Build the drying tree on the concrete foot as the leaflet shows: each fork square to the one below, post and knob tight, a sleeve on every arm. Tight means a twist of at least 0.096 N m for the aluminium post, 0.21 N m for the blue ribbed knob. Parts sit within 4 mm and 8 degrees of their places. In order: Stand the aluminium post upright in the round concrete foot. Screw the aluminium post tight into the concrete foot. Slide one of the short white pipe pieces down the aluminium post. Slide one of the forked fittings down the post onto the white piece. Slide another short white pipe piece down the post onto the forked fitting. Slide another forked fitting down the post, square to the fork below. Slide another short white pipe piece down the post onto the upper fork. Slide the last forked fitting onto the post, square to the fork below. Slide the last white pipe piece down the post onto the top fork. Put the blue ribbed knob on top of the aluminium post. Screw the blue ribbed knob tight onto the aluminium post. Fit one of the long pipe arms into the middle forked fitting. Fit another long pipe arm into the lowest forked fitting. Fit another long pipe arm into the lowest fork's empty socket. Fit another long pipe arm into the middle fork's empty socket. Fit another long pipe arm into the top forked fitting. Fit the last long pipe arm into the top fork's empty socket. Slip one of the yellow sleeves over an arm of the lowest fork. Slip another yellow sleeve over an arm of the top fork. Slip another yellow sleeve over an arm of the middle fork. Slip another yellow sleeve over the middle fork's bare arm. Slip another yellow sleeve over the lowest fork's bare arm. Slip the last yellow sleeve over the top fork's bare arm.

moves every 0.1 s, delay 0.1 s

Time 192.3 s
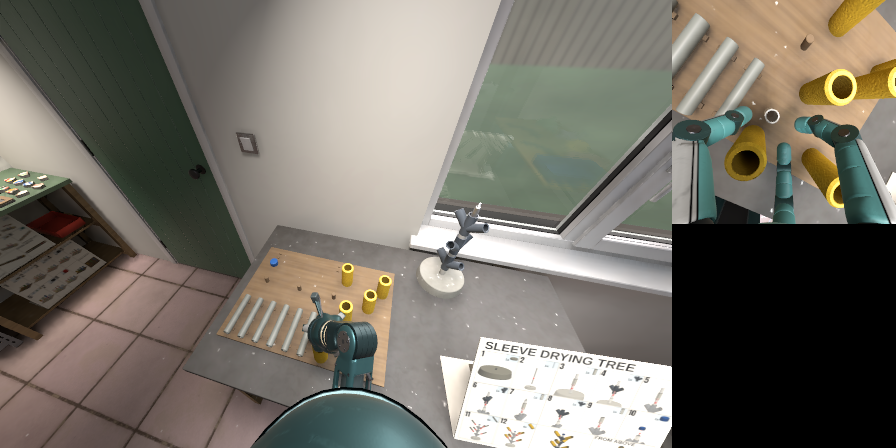C543 R497674315506593537599500484049t500449653i520512653m480512652e501653234 E508543

hold
hold
R499505502
R499511504
R499518505499499500500
R499523506
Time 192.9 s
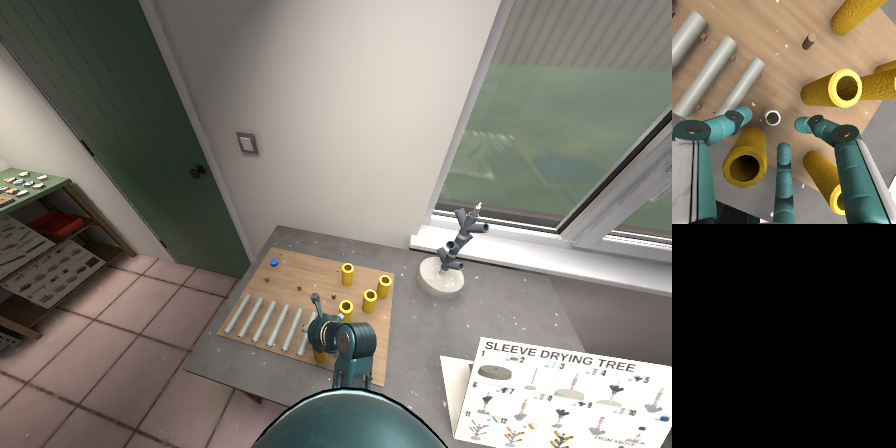C543 R497677316506593537599500484049t500449653i520512653m480512652e501653234 E508543

R499520505500500500500
R500514503
R500507501
R500502500
hold
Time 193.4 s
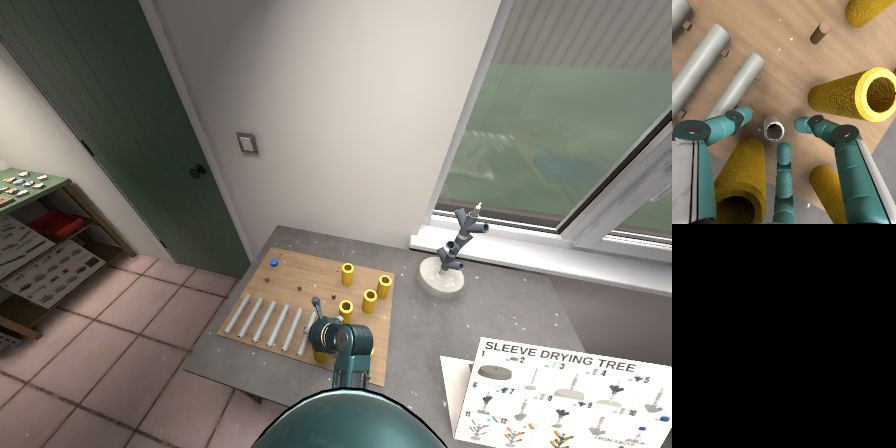C543 R496685318506593537599500485049t500449653i520512653m480512652e501653232 E508543

hold
R500500500t500511501i496497501m504497501
Rt500505503
Rt500505503i496497501m504497501
Rt500505502i495497500m504497500
Rt500506502i494497499m505497500
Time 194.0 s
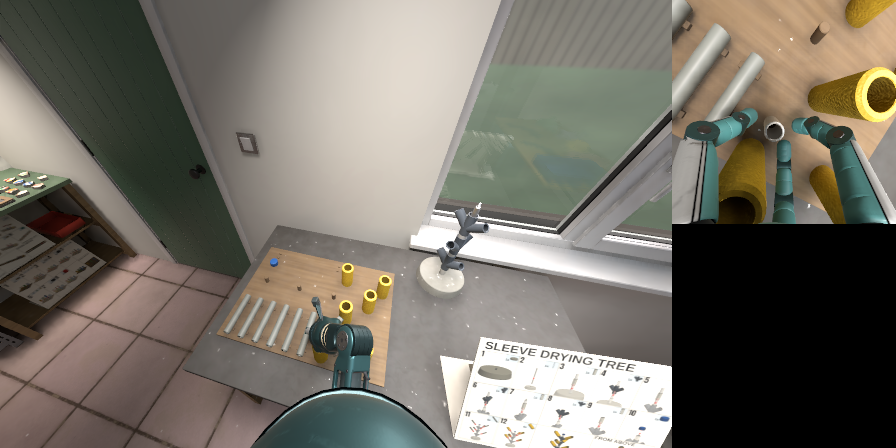C543 R496685318506593537599500485038t500456656i516509654m484509654e501653232 E508543

Rt500508501i494496498m506497499
Rt500509500i493496498m506496498
Rt500510500i494496498m507496498
Rt500510500
Rt500511499
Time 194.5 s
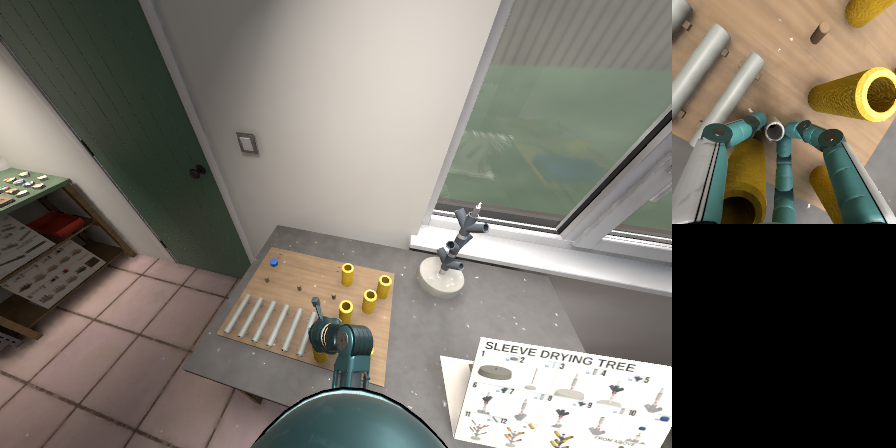C543 R496685318506593537599500485016t500469657i507504652m492505652e501653232 E508543

Rt500512497m503498498
Rt500512497i496498498m505497497
Ri494497498m507496496
Ri493496497m509495495
Rt500511497i492495496
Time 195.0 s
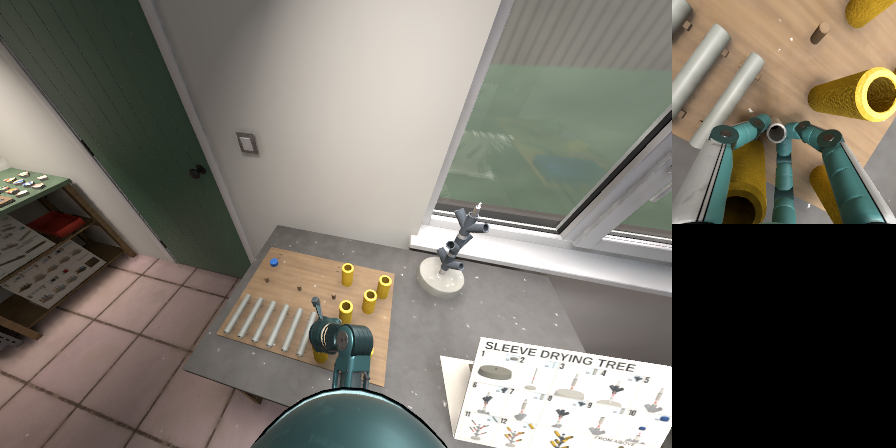C543 R496685318506593537599500485013t500473657i507504652m492504652e501653232 E508543

Ri491495494m509495494
hold
hold
R500496500
R500491501
